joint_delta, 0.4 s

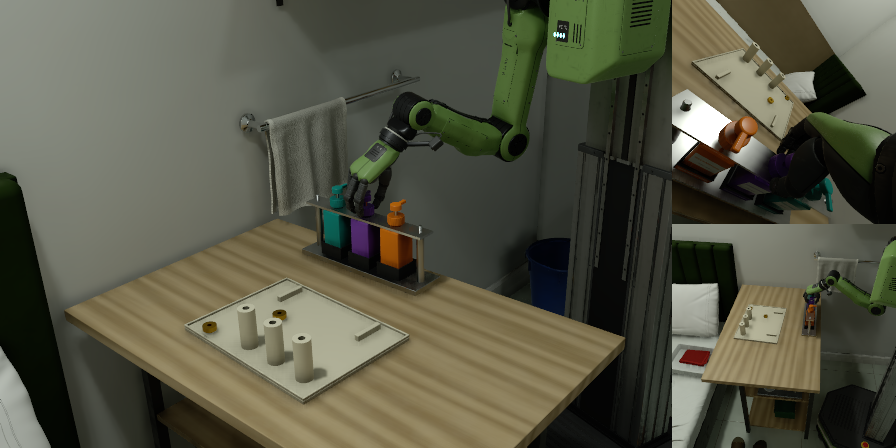R joints -1 7 120 -80 -12, 466 -212 906, 5 -24 -97, 99 17 1, 34, tips 15 22 125, 24 71 126, 6 71 126, -10 40 66. Torso joints 781. Base. Camera 1223 1061 1505, -43 -81 -40, -87 49 -5

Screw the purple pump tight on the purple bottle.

R500500500499500479t502528490i498485495m499486494r500500497 B500500500
